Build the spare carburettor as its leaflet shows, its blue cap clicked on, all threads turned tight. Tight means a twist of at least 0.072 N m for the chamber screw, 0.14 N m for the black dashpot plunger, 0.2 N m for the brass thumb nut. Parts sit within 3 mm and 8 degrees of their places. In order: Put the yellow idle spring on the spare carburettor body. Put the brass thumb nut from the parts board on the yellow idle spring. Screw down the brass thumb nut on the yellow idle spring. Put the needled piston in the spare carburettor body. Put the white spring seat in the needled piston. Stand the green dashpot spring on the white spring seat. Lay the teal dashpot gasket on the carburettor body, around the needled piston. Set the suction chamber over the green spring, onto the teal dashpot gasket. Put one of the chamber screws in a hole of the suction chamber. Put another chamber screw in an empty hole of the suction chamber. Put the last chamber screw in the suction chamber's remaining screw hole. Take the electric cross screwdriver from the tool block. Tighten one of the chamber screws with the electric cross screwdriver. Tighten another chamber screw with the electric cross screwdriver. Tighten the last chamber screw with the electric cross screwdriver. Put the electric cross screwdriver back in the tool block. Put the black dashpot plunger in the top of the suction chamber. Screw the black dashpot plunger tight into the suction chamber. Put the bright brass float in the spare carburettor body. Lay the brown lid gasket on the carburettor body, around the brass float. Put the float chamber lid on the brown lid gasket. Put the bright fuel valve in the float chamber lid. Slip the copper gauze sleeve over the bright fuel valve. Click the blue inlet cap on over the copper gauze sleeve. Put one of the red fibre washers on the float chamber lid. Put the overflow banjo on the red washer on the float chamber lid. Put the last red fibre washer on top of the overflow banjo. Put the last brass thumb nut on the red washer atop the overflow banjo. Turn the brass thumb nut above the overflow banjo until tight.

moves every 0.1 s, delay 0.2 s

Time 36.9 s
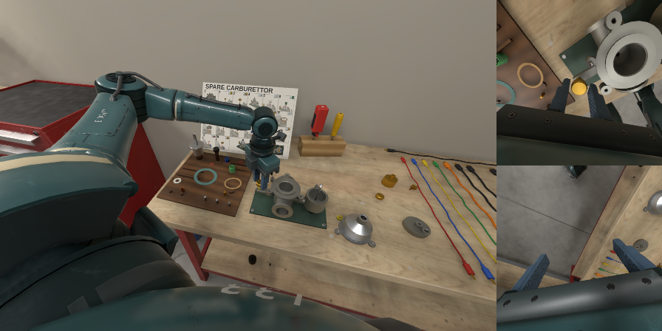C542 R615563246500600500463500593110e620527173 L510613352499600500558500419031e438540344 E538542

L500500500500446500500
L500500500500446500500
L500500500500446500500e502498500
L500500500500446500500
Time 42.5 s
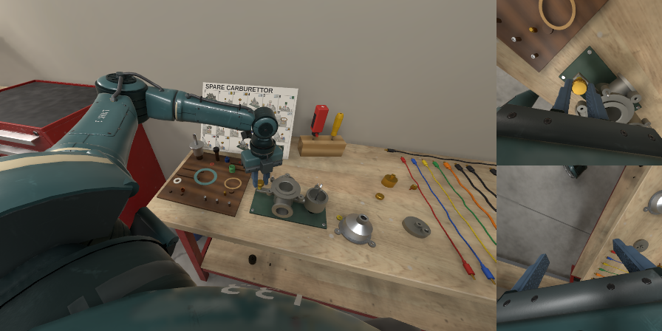C542 R615563246500600500463500593110e620526174 L510613352499600500598501521024e438540344 E538542

L500500501501554500500
L500500501500554500500e501497500
L500500501500554500500
L500500501500550500510
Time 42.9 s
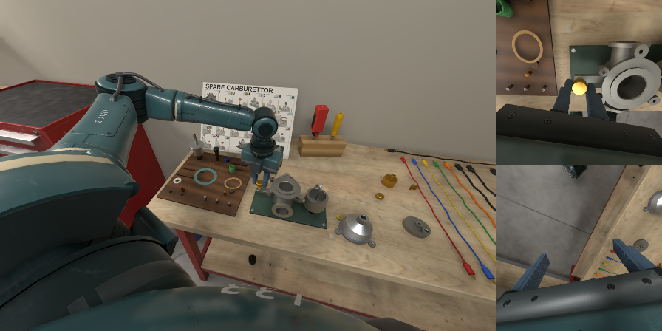C542 R615563246500600500463500593110e621526174 L510613352499600500583501444024e438540344 E538542

L500500501500531500507
L500500500500511500500
hold
hold
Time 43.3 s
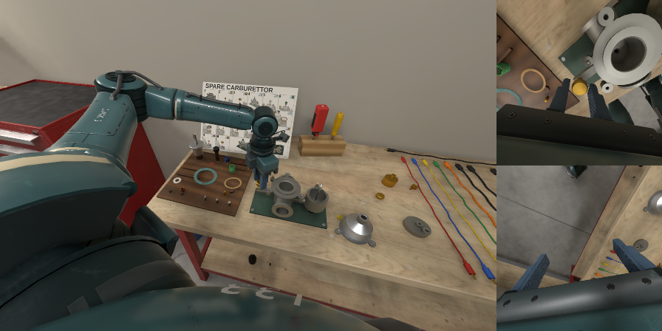C542 R615563246500600500463500593110e620526174 L510613352499600500538501408031e438539344 E538542

hold
L500500500500478500500
L500500500500455500500e500498500
L500500500500446500500
L500500500500446500500
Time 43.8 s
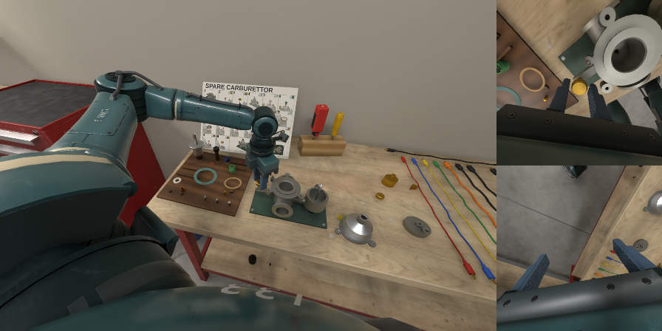C542 R615563246500600500463500593110e620526174 L510613352499600500549501413031e438539344 E538542

L500500500500446500500
L500500500500446500500e501498500
L500500500500446500500
L501500500500446500500
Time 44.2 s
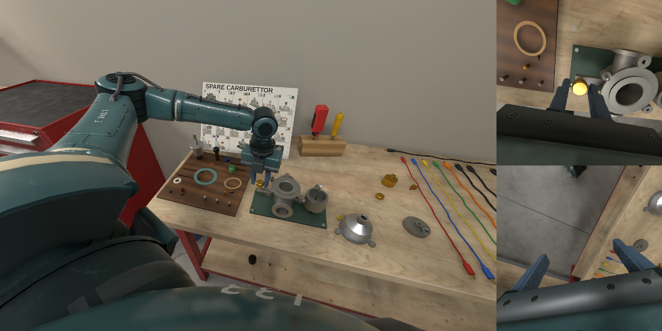C542 R615563246500600500463500593110e620526174 L510613352499600500597501476031e438540344 E538542

L500500500500446500500
L500500500500447500500e501497500
L500500500500446500500
L500500500500446500500
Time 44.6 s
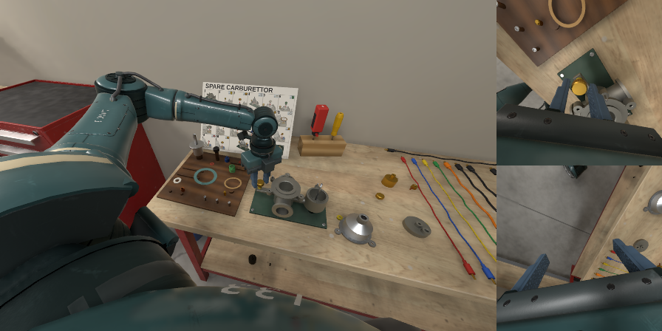C542 R615563246500600500463500593110e620526174 L510613352499600500584501554031e438540344 E538542

L500500500500446500500
L500500500500446500500
L500500500500446500500e500499500
L500500500500446500500
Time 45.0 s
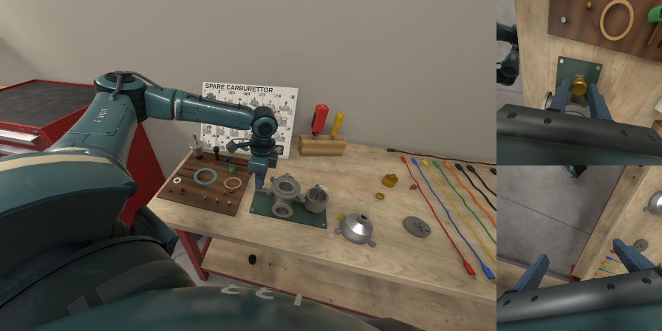C542 R615563246500600500463500593110e620526174 L510613352499600500519500598031e438539344 E538542

L500500500500446500500
L500500500500446500500e500500500
L500500500500446500500
L500500500500447500500e500499500
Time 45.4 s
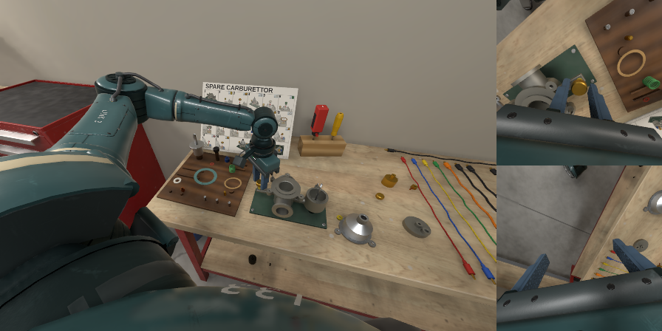C542 R615563246500600500463500593110e620526174 L510613352499600500441499581031e438540344 E538542

L500500500500446500500
L500499500500446500500
L500500500500446500500e500499500
L500500500500446499500
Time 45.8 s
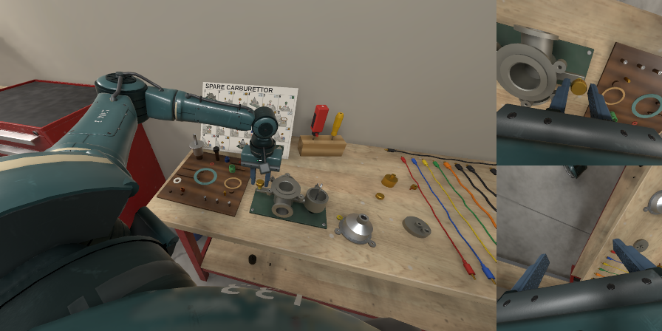C542 R615563246500600500463500593110e620526174 L510613352499600500401499513031e438540344 E538542

L500500500500446499500
L500500500500446500500e501498500
L500500500500446500500
L500500500500450500500
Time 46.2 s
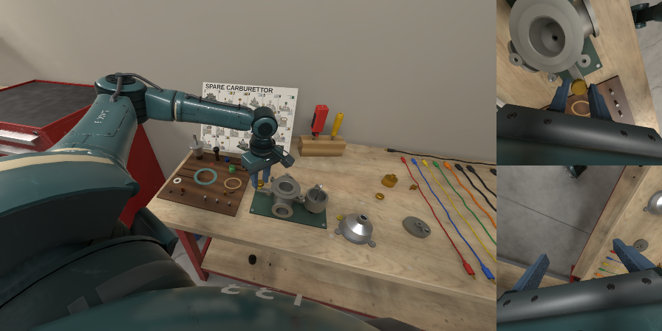C542 R615563246500600500463500593110e620526174 L510613352499600500422500437031e438540344 E538542

L499501500500469500500
L500500500500489500500
hold
L500500500500500500468
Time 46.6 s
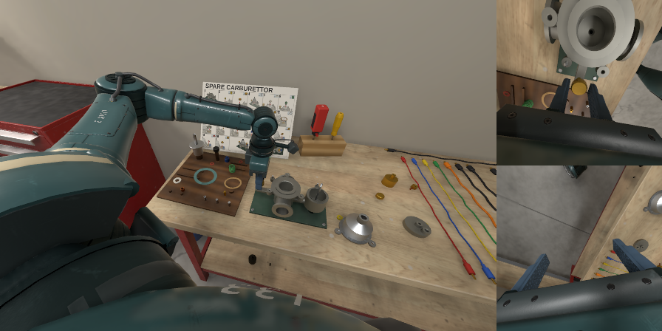C542 R615563246500600500463500593110e620526174 L510613352499600500478500402031e438540344 E538542

L500500500
hold
hold
L500500500500504500500
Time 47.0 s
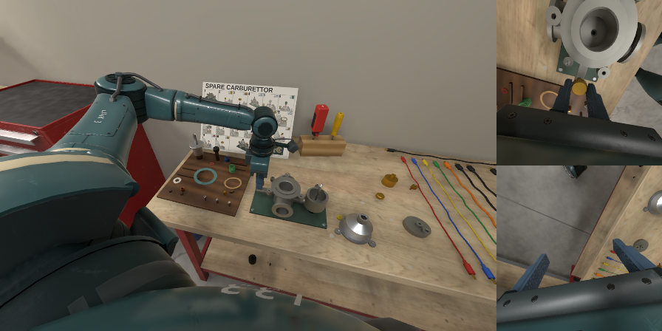C542 R615563246500600500463500593110e620526174 L510613352499600500480500402025e438540344 E538542

L500500500500523500500
L500500500500543500500e501497500
L500500500500552500500
L500500500500554500500
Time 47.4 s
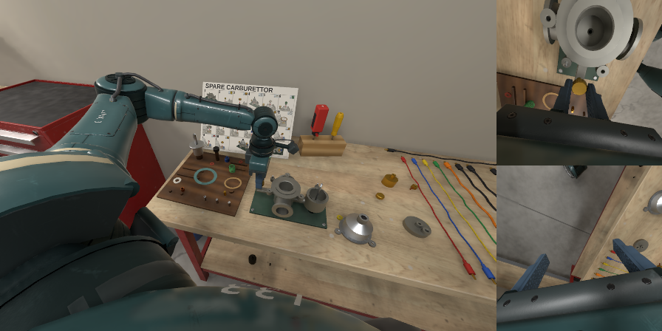C542 R615563246500600500463500593110e620526174 L510613352499600500466500406024e438540344 E538542

L500500499500554500500
L500500499500554500500e500499500
L500500499500554500500
L500500499500554500500
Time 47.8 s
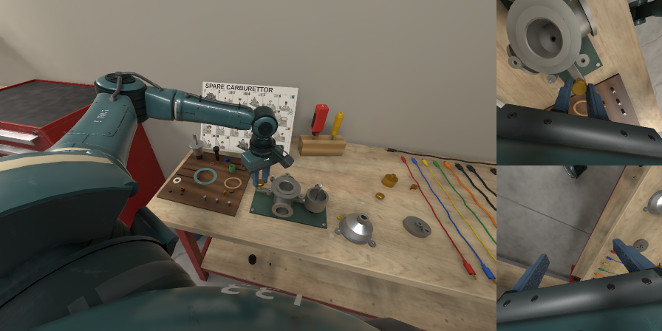C542 R615563246500600500463500593110e620526174 L510613352499600500409499458024e438540344 E538542

L499500499500554500500e502498500
L499500499500554500500
L499500499500554501500
L499500499500554501500
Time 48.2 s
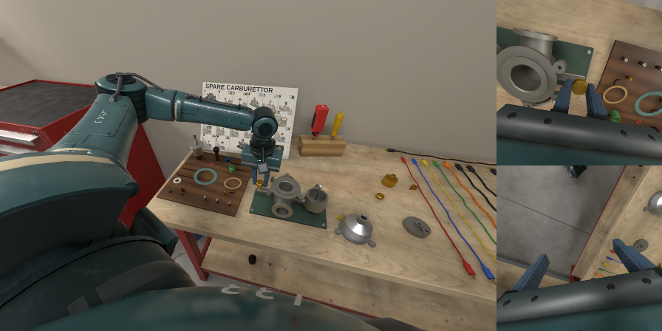C542 R615563246500600500463500593110e620526173 L510613352499600500407499537024e438539344 E538542

L499500499500554501500e500497500
L499500500500554501500
L499500500500554501500
L499500500500554500500
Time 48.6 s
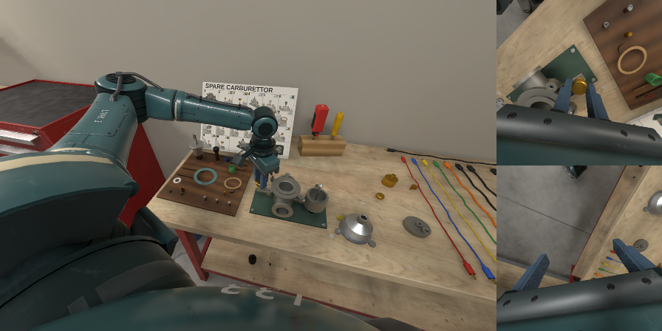C542 R615563246500600500463500593110e620526173 L510613352499600500463500593024e438539344 E538542

L499500500500554500500e500500500
L499500500500554500500
L499500500500554500500
L499500500500554500500e501499500
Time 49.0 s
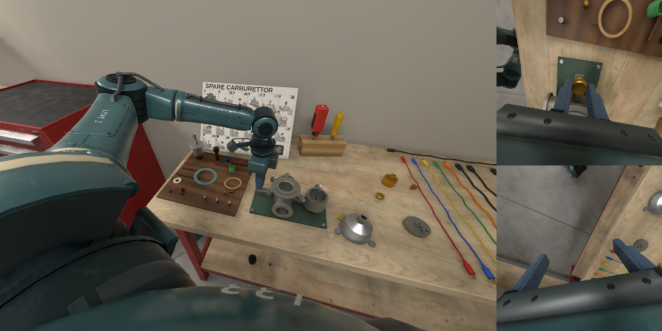C542 R615563246500600500463500593110e620526174 L510613352499600500543501590024e438540344 E538542

L499500501500554500500
L499500501500554500500
L499500501500554500500e501499500
L499500501500554500500
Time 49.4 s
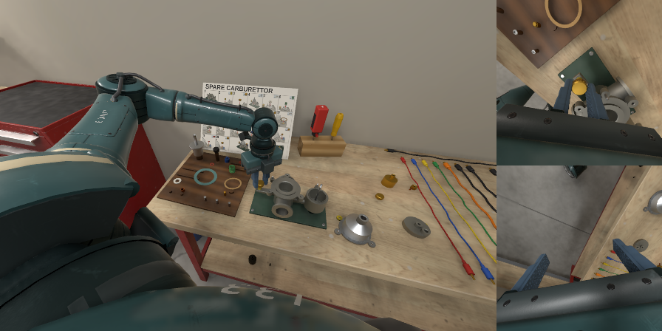C542 R615563246500600500463500593110e620526174 L510614352499600500595501531024e438540344 E538542

L500500501500553500500
L500500501500554500500e501497500
L500500501500554499500
L500500501500550499510
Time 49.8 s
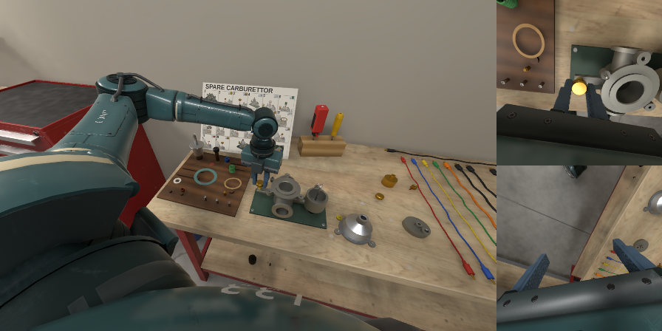C542 R615563246500600500463500593110e620526174 L510613352498600500588501453024e438540344 E538542

L500500500500531499507
L500500500500511500500
L500500500500502500500
hold
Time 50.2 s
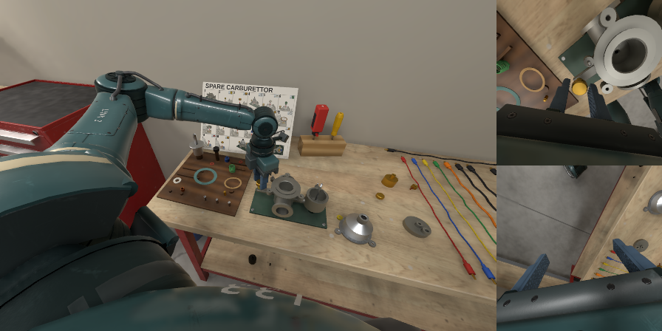C542 R615563246500600500463500593110e620526174 L510613352499600500540500408031e438539344 E538542

hold
L500500499500477500500
L500500500500454500500e501497500
L500500500500446500500
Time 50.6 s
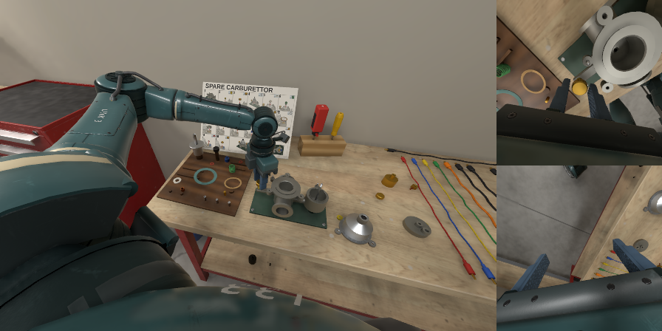C542 R615563246500600500463500593110e620526174 L510613352499600500538500407031e438539344 E538542

L501500500500446500500
L500500500500445500500
L500500500500445500500e500500500
L500500500500446500500
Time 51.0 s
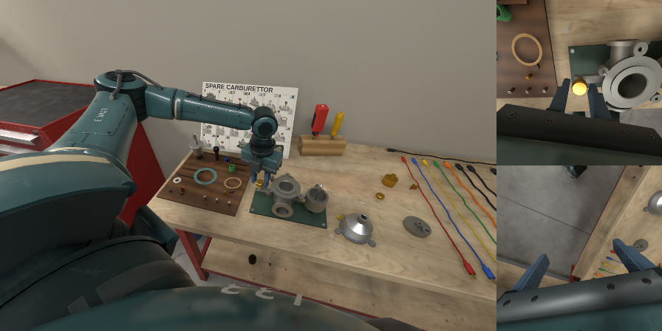C542 R615562246500600500463500593110e620526174 L510613352499600500591501458031e438539344 E538542

L500500500500446500500
L500501500500445500500e500500500
L500500500500445500500
L500499500500446500500
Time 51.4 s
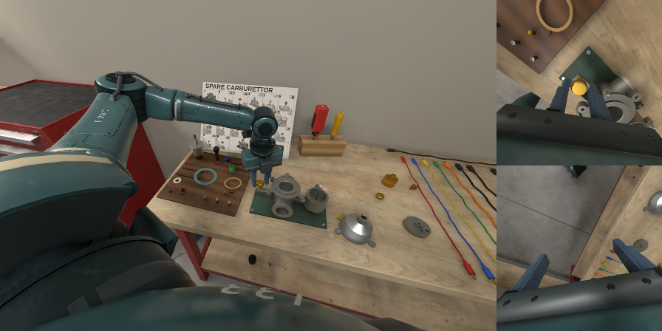C542 R615563246500600500463500593110e620526174 L510613352499600500593501537031e438540344 E538542

L500500500500445500500e501497500
L500500500500445500500
L500500500500445500500
L500500500500445500500
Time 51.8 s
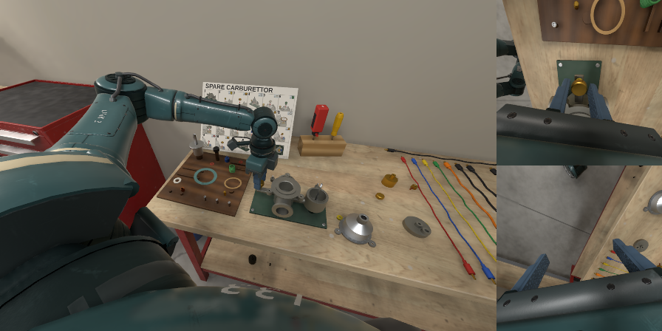C542 R615563246500600500463500593110e621526174 L510613352499600500535500594031e438539344 E538542

L500500500499446500500e500498500
L500500500499446500500
L500500500500445500500
L500500500500445500500
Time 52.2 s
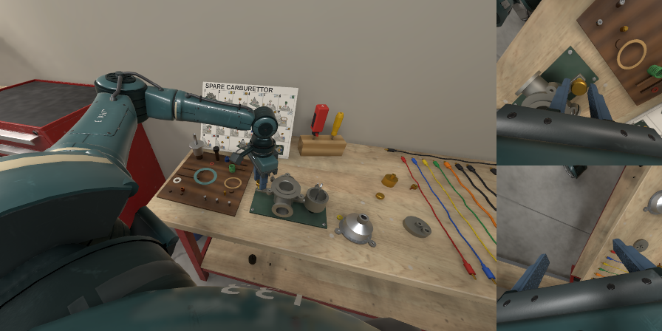C542 R615562246500600500463500593110e620526174 L510613352499600500456500590031e438539344 E538542

L500500500500449500500
L500500500500469500500
L500500500500489500500
hold
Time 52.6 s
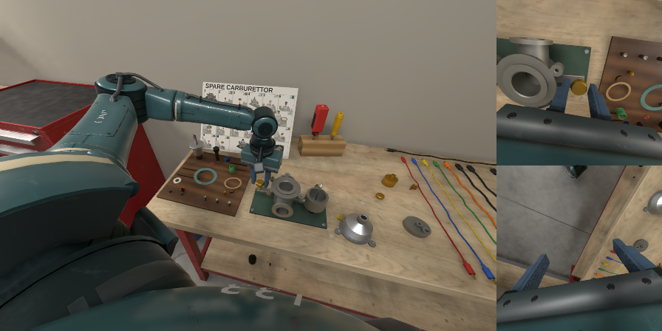C542 R615563246500600500463500593110e620526174 L510613352499600500405499530031e438540344 E538542

L500500500500500500468
hold
hold
hold
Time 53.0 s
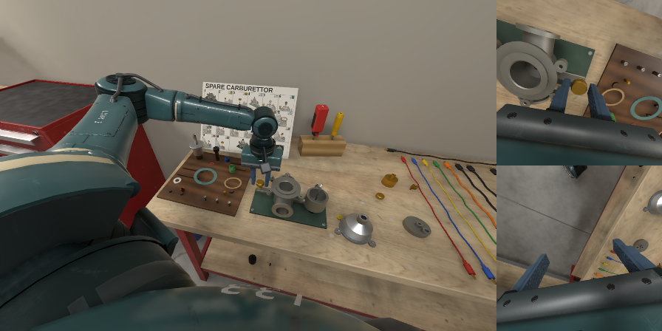C542 R615563246500600500463500593110e620526174 L510613352499600500402499520031e438540344 E538542

L499500500500504500500e501496500
L499500500500522500500e501496500
L499500500500542500500
L499500500500552500500
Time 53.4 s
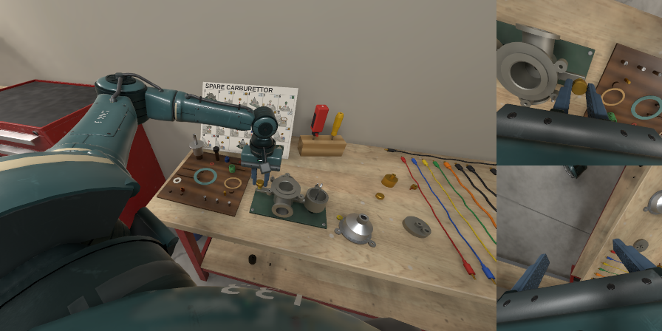C542 R615563246500600500463500593110e620526174 L510613352499600500403499523024e438540344 E538542

L499500500500554500500
L499500500500554500500e501498500
L499500500500553500500
L499500500500553500500
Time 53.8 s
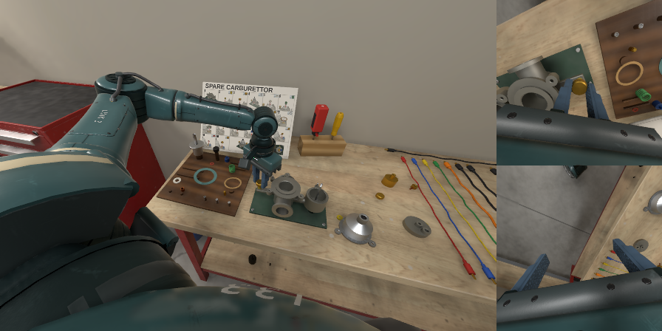C542 R615563246500600500463500593110e620526174 L510613352499600500441500581024e438540344 E538542

L499500500500553500500e501498500
L499500500500553500500
L499500500500554500500
L499500500500554500500
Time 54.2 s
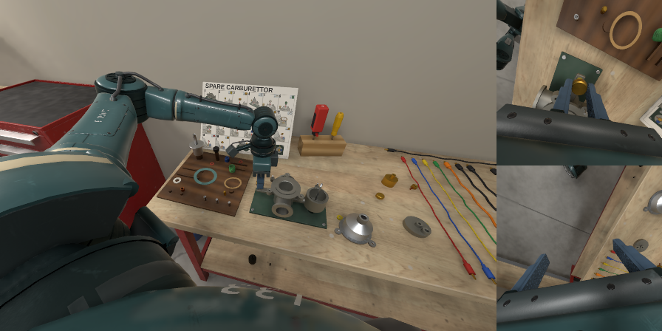C542 R615563246500600500463500593110e620526174 L510613352499600500517500599024e438539344 E538542

L499500500500553500500e500498500
L499500500500553500500
L499500500501554500500
L499500500500554500500
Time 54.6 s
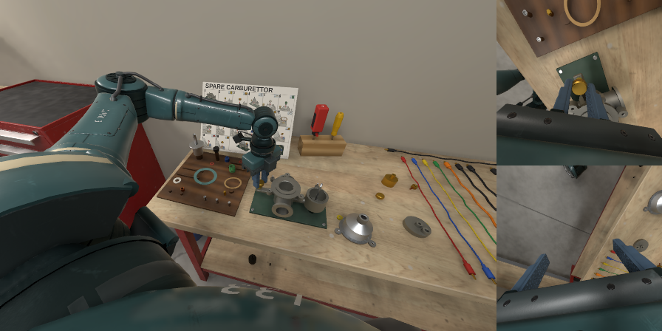C542 R615563246500600500463500593110e620526174 L510613352499600500583501556024e438539344 E538542

L499500500500553500500e501499500
L499500500500554500500
L500500500500551500500
L500500500500532500500
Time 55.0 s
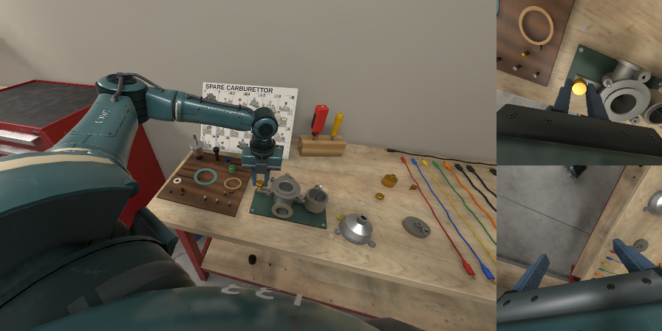C542 R615563246500600500463500593110e620526173 L510613352499600500598501480025e438540344 E538542

L500500500500512500500
L500500500500503500500
hold
L500500500500504500500
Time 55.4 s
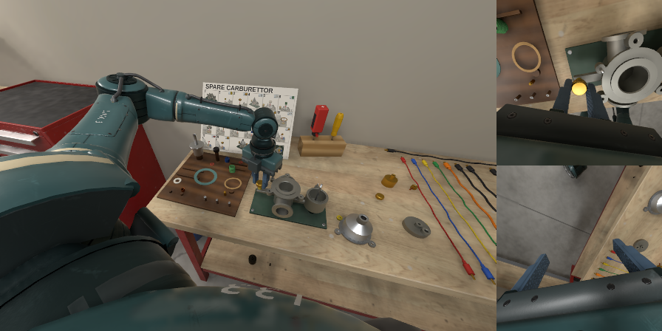C542 R615563246500600500463500593110e620526173 L510613352499600500578501437025e438540344 E538542

L500500500500522500500e501498500
L500500500500538500500
L500500500500529500500
L500500500500512500500
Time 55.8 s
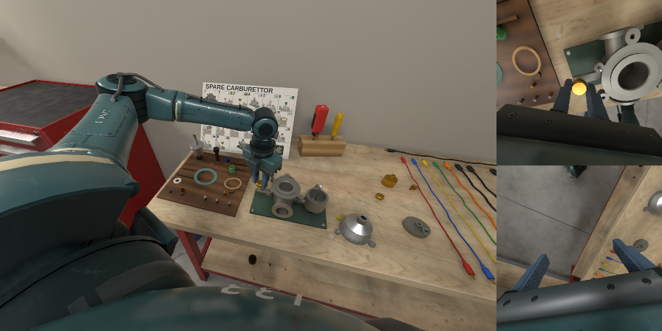C542 R615563246500600500463500593110e620526174 L510613352499600500568501427025e438540344 E538542

hold
hold
L500500500500501500510
L500500500500501500508
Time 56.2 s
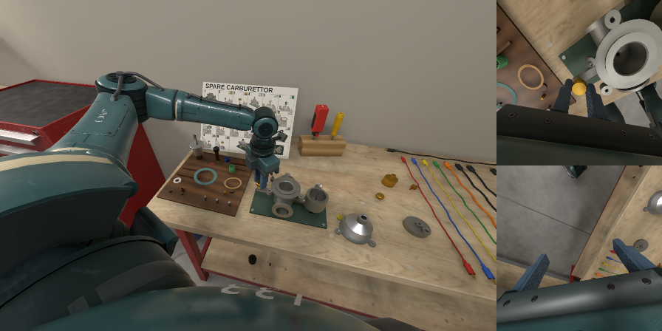C542 R615563246500600500463500593110e620526174 L510613352499600500547501412024e438540344 E538542

hold
L500500500500500500500
hold
hold
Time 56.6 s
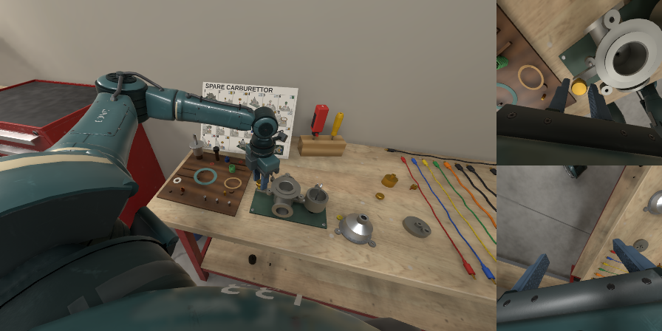C542 R615563246500600500463500593110e620526174 L510613352499600500547501412032e438540344 E538542

L499490500
L498480502500499500500
L493477507500494500500e492490497
L485481514500487500496e486491495
L474487524500476500500
L465492532500468500500
